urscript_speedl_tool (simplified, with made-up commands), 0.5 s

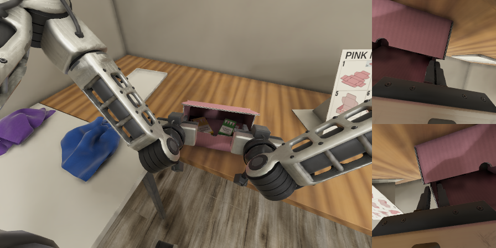R 187 333 309, 22 41 89, -97 -3 25, 18. L -8 332 354, 20 41 89, -98 3 21, 2. Base. Head 14 45. Camera 430, 0 71 71, 100 0 0

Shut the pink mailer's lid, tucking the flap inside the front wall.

right: speedl(in_tool([-0.068, -0.050, -0.063, -0.08, 0.54, -0.03]), a=5)
right: rq_move(213)
left: speedl(in_tool([0.000, 0.000, 0.000, 0.00, 0.00, 0.00]), a=5)
left: rq_move(254)
set_base([0.000, 0.000, 0.000])
set_head([0.00, 0.00])
